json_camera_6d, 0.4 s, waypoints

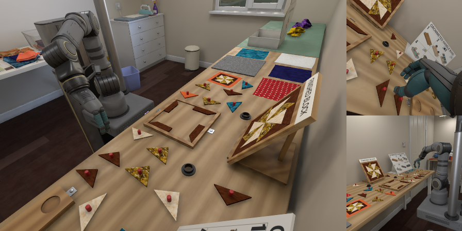R -209 30 519, 5 79 61, 64 44 -63, 30, tips 13 18 104, 18 61 105, 3 61 105. Base. Camera 462, -5 -79 -60
{"arm": {"position": [-0.209, 0.030, 0.519], "rotation": [0.763, -0.423, 0.489, 0.645, 0.436, -0.628], "gripper": 0.030, "thumb": [0.013, 0.018, 0.104], "index": [0.018, 0.061, 0.105], "middle": [0.003, 0.061, 0.105]}, "base": [0.000, 0.000, 0.000]}

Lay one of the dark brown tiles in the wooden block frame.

{"arm": {"position": [-0.206, 0.101, 0.560], "rotation": [0.782, -0.404, 0.475, 0.622, 0.451, -0.640], "gripper": 0.007, "thumb": [0.013, 0.029, 0.102], "index": [0.018, 0.052, 0.103], "middle": [0.004, 0.056, 0.104]}, "base": [0.000, 0.000, 0.001]}
